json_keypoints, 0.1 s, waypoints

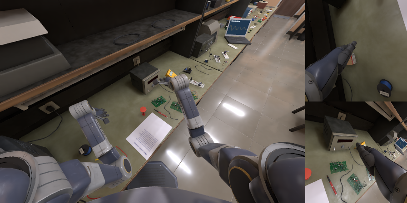R 574 -103 1016, 10 9 -99, 99 -7 9, 29, tips 55 104 74, 26 141 100, 5 154 102, -18 145 98, -40 121 88. L 393 348 931, -25 44 -86, -92 18 36, 28, tips 56 -104 75, 26 -141 101, 4 -153 102, -17 -142 101, -40 -121 87. Camera 108 -2 1521, 60 -2 -80, -3 -100 0
{"right": {"points": [561.6, -113.6, 1134.7, 549.5, -100.9, 1013.5, 597.7, -104.3, 1018.0], "thumb": [55.0, 103.7, 74.4], "index": [26.1, 140.8, 100.4], "middle": [4.7, 153.7, 101.8], "ring": [-17.5, 145.0, 97.6], "little": [-39.5, 121.2, 87.5]}, "left": {"points": [422.8, 294.4, 1034.6, 370.4, 351.8, 940.0, 414.7, 343.3, 922.7], "thumb": [55.8, -103.7, 74.8], "index": [26.0, -140.7, 100.5], "middle": [4.0, -153.4, 102.0], "ring": [-17.0, -142.1, 101.2], "little": [-40.0, -121.3, 87.4]}}

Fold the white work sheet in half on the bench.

{"right": {"points": [561.2, -113.6, 1134.3, 549.1, -100.9, 1013.1, 597.7, -104.4, 1017.8], "thumb": [55.5, 103.6, 75.2], "index": [26.8, 143.5, 96.7], "middle": [4.8, 153.7, 101.9], "ring": [-17.7, 144.4, 97.8], "little": [-39.7, 123.0, 85.0]}, "left": {"points": [408.3, 282.0, 1014.1, 375.4, 355.8, 922.1, 415.6, 335.5, 904.2], "thumb": [56.3, -103.3, 74.6], "index": [26.8, -143.5, 96.7], "middle": [4.4, -153.0, 102.4], "ring": [-17.3, -144.9, 97.1], "little": [-39.7, -123.0, 85.0]}}
